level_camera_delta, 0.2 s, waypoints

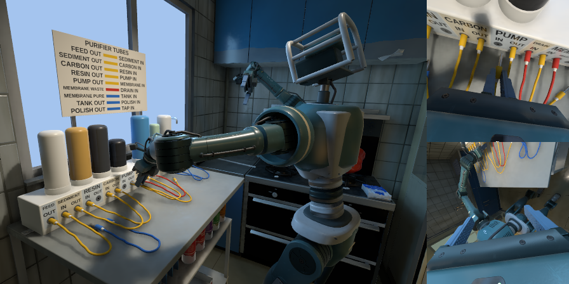R 159 -7 1117, -28 69 -67, 23 72 65, 110. L -286 362 809, -45 87 21, 42 0 91, 12. Base. Camera 431, 1 22 98, 100 -4 0

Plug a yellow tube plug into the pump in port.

R500500500500501499500 L479520497500500500489 B500500500
